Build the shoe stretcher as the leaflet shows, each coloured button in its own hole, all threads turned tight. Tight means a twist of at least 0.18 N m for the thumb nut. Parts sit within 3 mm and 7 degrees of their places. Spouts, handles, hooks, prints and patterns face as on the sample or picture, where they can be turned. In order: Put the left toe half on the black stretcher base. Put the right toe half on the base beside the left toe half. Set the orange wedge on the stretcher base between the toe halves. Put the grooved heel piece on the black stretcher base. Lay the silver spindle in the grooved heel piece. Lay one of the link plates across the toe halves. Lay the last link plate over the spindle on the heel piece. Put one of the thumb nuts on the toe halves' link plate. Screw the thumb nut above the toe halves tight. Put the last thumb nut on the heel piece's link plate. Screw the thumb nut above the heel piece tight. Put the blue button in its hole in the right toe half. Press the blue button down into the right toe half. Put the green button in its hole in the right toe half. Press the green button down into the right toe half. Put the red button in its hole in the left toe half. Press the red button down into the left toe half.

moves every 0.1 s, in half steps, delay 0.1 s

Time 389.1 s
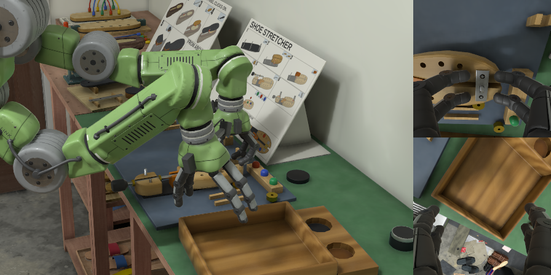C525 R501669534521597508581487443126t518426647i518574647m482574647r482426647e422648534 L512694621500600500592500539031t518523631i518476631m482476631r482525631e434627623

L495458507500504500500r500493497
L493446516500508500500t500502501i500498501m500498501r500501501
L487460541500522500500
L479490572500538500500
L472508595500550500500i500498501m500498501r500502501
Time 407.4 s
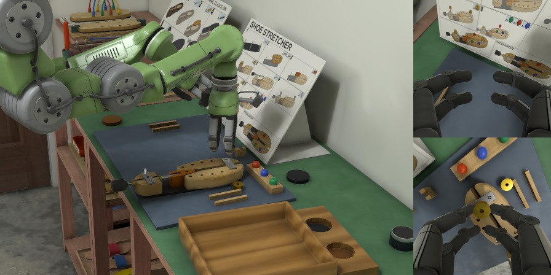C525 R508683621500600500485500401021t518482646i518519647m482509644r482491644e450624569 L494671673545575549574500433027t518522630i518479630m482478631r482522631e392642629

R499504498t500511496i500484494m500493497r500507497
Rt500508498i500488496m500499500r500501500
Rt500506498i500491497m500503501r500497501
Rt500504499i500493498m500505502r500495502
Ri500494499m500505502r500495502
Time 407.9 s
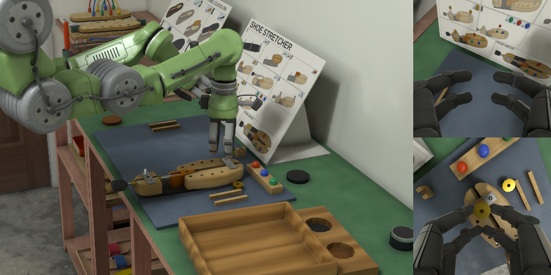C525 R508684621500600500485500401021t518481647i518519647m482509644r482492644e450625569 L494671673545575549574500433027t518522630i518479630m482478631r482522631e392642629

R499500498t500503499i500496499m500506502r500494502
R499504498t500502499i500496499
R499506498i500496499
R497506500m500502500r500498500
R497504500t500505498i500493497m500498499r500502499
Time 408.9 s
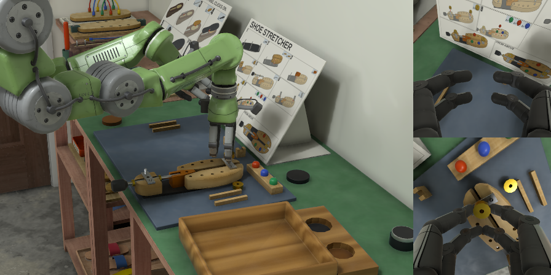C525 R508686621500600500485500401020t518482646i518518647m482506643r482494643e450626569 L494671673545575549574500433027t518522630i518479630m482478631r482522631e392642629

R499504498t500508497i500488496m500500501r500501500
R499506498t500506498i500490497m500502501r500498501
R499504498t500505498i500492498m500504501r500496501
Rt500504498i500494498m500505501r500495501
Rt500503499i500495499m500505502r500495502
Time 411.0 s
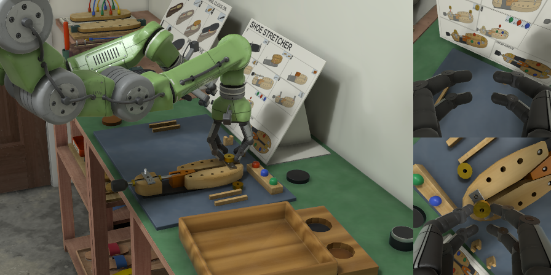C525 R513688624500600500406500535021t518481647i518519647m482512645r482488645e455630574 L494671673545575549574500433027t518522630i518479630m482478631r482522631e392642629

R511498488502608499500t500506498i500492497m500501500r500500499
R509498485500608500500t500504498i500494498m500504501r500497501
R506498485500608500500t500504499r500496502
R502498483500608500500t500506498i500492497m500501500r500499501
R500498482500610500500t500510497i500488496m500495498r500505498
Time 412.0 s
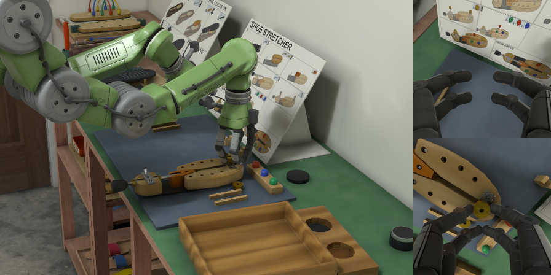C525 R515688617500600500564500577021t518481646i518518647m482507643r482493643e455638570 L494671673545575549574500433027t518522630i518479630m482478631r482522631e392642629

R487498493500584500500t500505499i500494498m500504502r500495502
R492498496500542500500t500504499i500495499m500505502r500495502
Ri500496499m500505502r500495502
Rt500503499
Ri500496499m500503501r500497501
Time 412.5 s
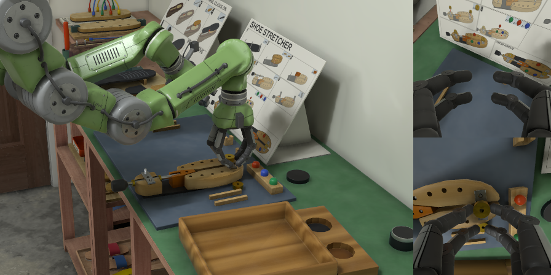C525 R513688616500600500596500529022t518481647i518519647m482512645r482487646e453640569 L494671673545575549574500433027t518522630i518479630m482478631r482522631e392642629

R499500498500498500500t500502499i500498499m500501500r500499500
R500500500500496500500t500501500i500499500m500498500r500501500
R500498500500484500500t500499500i500501500m500499499r500501499
R503498500500466500500t500498500i500502500m500500499r500500499
R508500504500438500500t500498500i500503500m500502500r500498500e508482504 Le503502500
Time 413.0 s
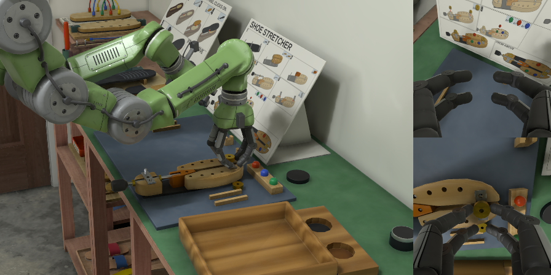C525 R513688616500600500594500534024t518480647i518520647m482513646r482487646e454640569 L494671673545575549574500433027t518522630i518479630m482478631r482522631e392642629

R509498508500408500500t500497500i500503500m500504500r500497500
R509498511500392500500t500494500i500506500m500511501r500490501
R506500513500386500500r500490501
R504498515502384499500t500498499i500503499m500509501r500491501
R500498516500384500500
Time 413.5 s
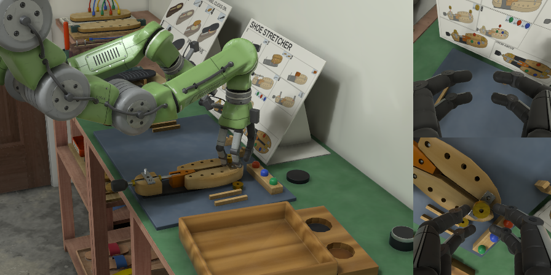C525 R516688619500600500529500596036t518473647i518526647m482522646r482478646e456635571 L494671673545575549574500433027t518522630i518479630m482478631r482522631e392642629

R497496515500384500500
R494496515500384500500
R490500513500384500500r500499500
R487498513500384500500
R484498508500384500500
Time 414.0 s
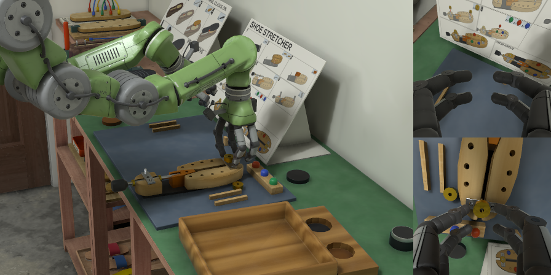C525 R515688623500600500429500571036t518474646i518526647m482525646r482475646e456631574 L494671673545575549574500433027t518522630i518479630m482478631r482522631e392642629

R481498505502384499500
R480500501500384500500
R482498500500384500500
R482498494500384500500
R482498491500384500500
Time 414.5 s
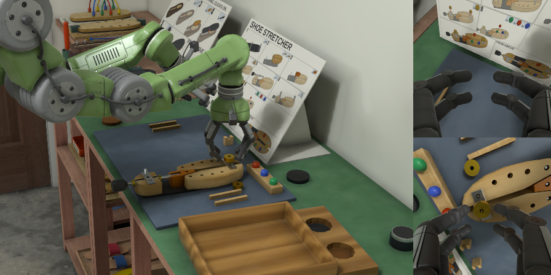C525 R511688625500600500404500472036t518474646i518526647m482525646r482474646e453630573 L494671673545575549574500433027t518522630i518479630m482478631r482522631e392642629

R484500487500386500500
R486498486500384500500
R490498482500384500500
R493498482500384500500
R498500481500384500500
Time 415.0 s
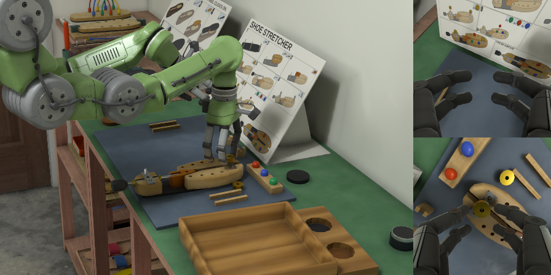C525 R508688622500600500468500405036t518474646i518526646m482525646r482474646e450629570 L494671673545575549574500433027t518522630i518479630m482478631r482522631e392642629

R502500483500384500500
R506498482500384500500
R507498484500384500500
R511498486500384500500
R512498490500384500500
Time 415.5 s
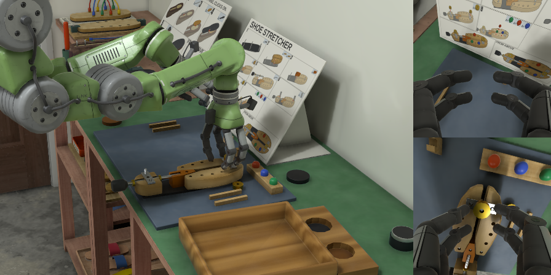C525 R509688617500600500575500434036t518474646i518526647m482525646r482474646e450625567 L494671673545575549574500433027t518522630i518479630m482478631r482522631e392642629

R511498494500410500500
R505498496500456500500
R500500497500488500500
hold
hold
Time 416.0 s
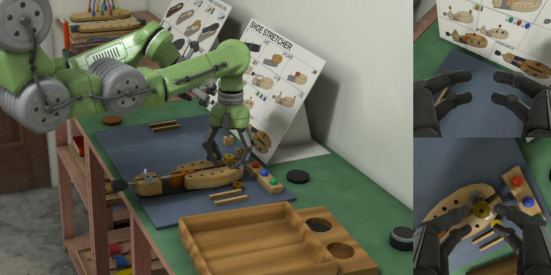C525 R511688616500600500598500480036t518474646i518526647m482525646r482474646e451623567 L494671673545575549574500433027t518522630i518479630m482478631r482522631e392642629

R496498498t500504500i500495500m500496500r500505500
R496496498500504500500
R496496498500510500500t500504500m500496500
R497498500500516500500t500504500i500495500m500496500r500505500
R493500501500532500500t500504500i500495500m500496500r500504500
R491498502500550500500t500501500i500499500m500499500r500501500
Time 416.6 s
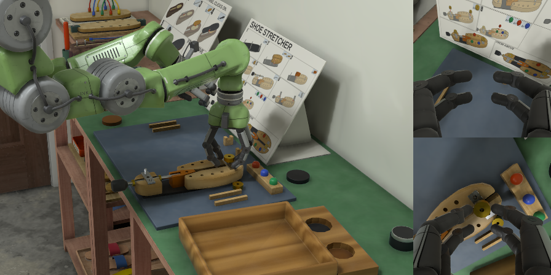C525 R511688616500600500596500471025t518480646i518520647m482521646r482480646e450624567 L494671673545575549574500433027t518522630i518479630m482478631r482522631e392642629

R488500504500578500500t500503499i500495498m500496498r500505498
R486500509500602500500t500506498i500488496m500491497r500510497
R486498511500612500500t500509497i500485495m500487496r500513495
R489498514500614500500i500487495
R493498516500616500500t500511496i500485495m500492497r500507497
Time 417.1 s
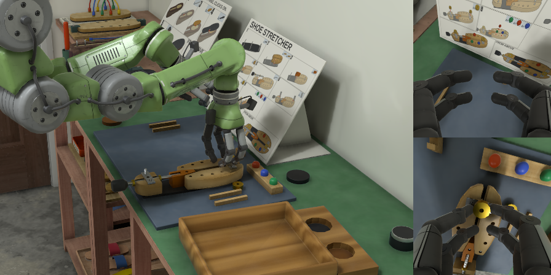C525 R508688618500600500543500410021t518481646i518518646m482510643r482491643e449628568 L494671673545575549574500433027t518522630i518479630m482478631r482522631e392642629

R495498517499616498500m500496499r500504499
R500498516500614500500
R504498515500614500500
R509498514500614500500
R510498512500616500500
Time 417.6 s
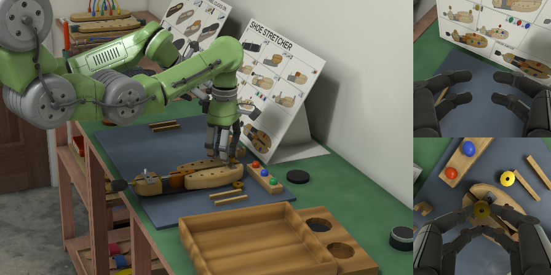C525 R508688622500600500451500413020t518481646i518518646m482507643r482494642e451630571 L494671673545575549574500433027t518522630i518479630m482478631r482522631e392642629

R512498508502616499500
R515498506500616500500
R514498501500614500500
R516498497500614500500
R515498493500614500500
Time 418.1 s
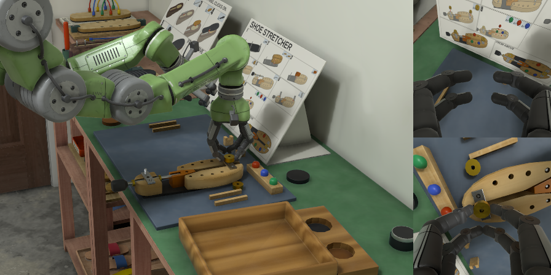C525 R512688625500600500401500510020t518482646i518518646m482507643r482494642e455632573 L494671673545575549574500433027t518522630i518479630m482478631r482522631e392642629

R514498491500616500500
R511498488499616498500
R509498485500616500500
R506498482500614500500
R503498482500614500500
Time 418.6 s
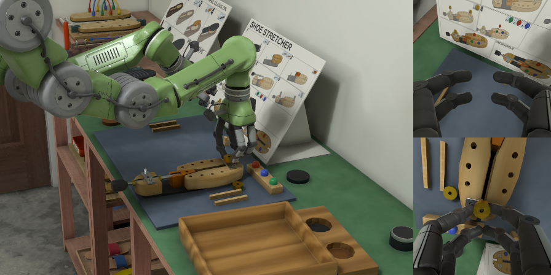C525 R516688622500600500461500592020t518482646i518518646m482507643r482494642e457634572 L494671673545575549574500433027t518522630i518479630m482478631r482522631e392642629

R498498481500614500500
R495498481500614500500
R492498484500614500500
R489498483500616500500
R484498487500616500500
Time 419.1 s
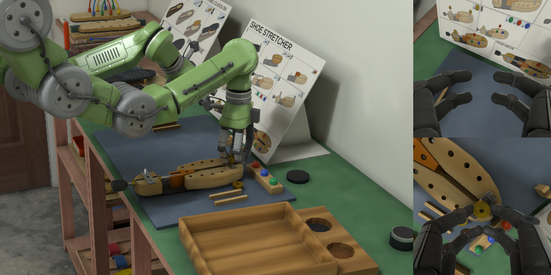C525 R515688617500600500561500579020t518482646i518518646m482507643r482494642e455639570 L494671673545575549574500433027t518522630i518479630m482478631r482522631e392642629

R484498490500606500500
R489498493500568500500
hold
hold
R499498498500500500500
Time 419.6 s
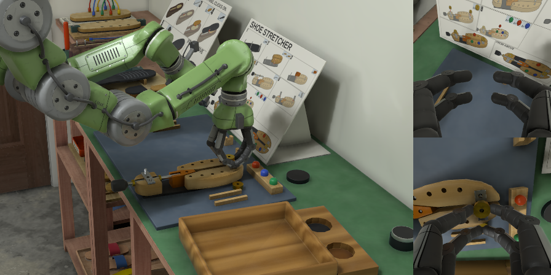C525 R513688616500600500596500529020t518482646i518518646m482507643r482494642e453641569 L494671673545575549574500433027t518522630i518479630m482478631r482522631e392642629

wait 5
R497496497
hold
hold
R499496498500496500500t500507498i500488496m500498499r500502499
R499496498500490500500t500502500i500496499m500499500r500501500
R502498499500474500500t500499500i500501500m500501500r500499500
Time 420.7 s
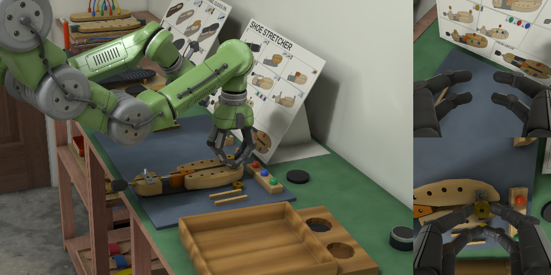C525 R513688616500600500595500532021t518481646i518519647m482507643r482494642e454641569 L494671673545575549574500433027t518522630i518479630m482478631r482522631e392642629

R506498501500454500500i500501500
R508498504500424500500t500498500i500502500m500502500r500498500
R510498510500398500500t500498500i500502500m500503500r500497500
R509498514500386500500t500494500i500505499m500509501r500491501
R505498516500384500500t500495500m500513503r500486503
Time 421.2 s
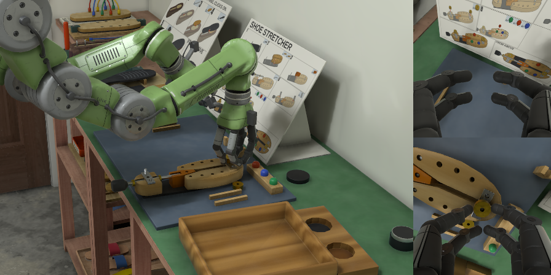C525 R516688618500600500548500588028t518478646i518522647m482511643r482490643e456638570 L494671673545575549574500433027t518522630i518479630m482478631r482522631e392642629

R501498517500384500500i500504500m500513503r500486503
R497498515500384500500m500509502r500490503
R494498515500386500500m500505501r500494501
R491498515500384500500m500503501r500497501
R489498512502384499500r500498501
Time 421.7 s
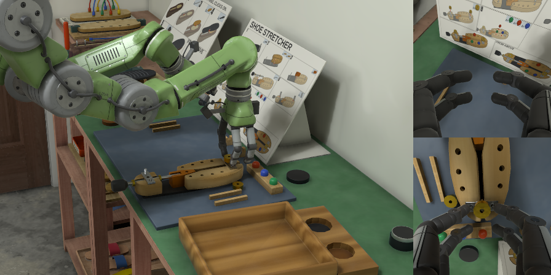C525 R516688622500600500456500590035t518474646i518526647m482524646r482476646e457634573 L494671673545575549574500433027t518522630i518479630m482478631r482522631e392642629

R485500510502384499500
R482498507500384500500m500501500
R483498504500384500500
R482498500500384500500
R481498495500384500500
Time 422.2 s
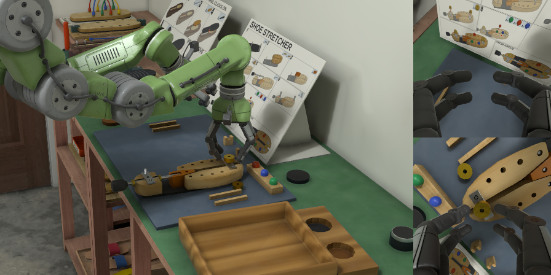C525 R512688624500600500400500494036t518474646i518526647m482526647r482474647e454633573 L494671673545575549574500433027t518522630i518479630m482478631r482522631e392642629

R481498492500384500500
R484498490500384500500
R487500487500384500500
R487500485500384500500
R490500482500384500500
